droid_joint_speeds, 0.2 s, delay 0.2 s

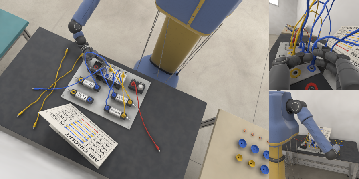R joints -9 43 -8 94 -54 34 95, 582 -275 90, 34 93 -11, 94 -33 13, 0, tips 0 -14 158, 15 4 160, -15 12 160. Torso joints 921. Base. Camera 951 110 1251, -32 -10 -94, -56 82 10

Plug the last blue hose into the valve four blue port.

[0.02, -0.01, -0.02, -0.04, 0.00, 0.01, -0.03, 1.00, 0.000, 0.007, -0.004, 0.000, 0.000, 0.000, 0.000, 0.000, 0.000, -0.001, 0.000, 0.000, 0.00]
